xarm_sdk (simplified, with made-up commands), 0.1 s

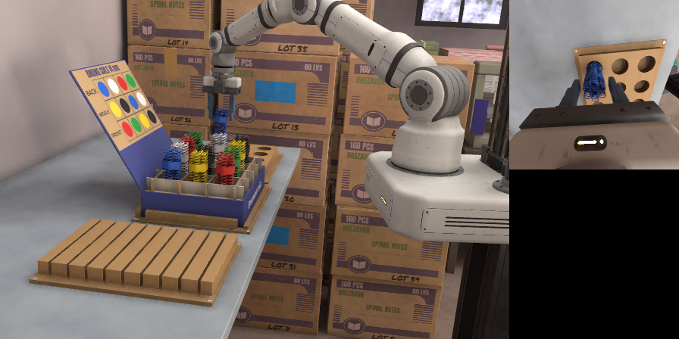R 534 -535 117, 0 0 -100, -98 18 0, 53. Base. Camera 458 1178 447, -2 -96 -28, -100 1 4
arm.set_servo_cartesian([534.3, -535.1, 116.9, -179.9, 0.1, -100.6])
arm.set_gripper_position(409)
base.move(0.0, 0.0, 0.0)

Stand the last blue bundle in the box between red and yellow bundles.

arm.set_servo_cartesian([533.7, -535.8, 117.0, -179.9, 0.1, -100.6])
arm.set_gripper_position(270)
base.move(-0.1, 0.0, 0.0)
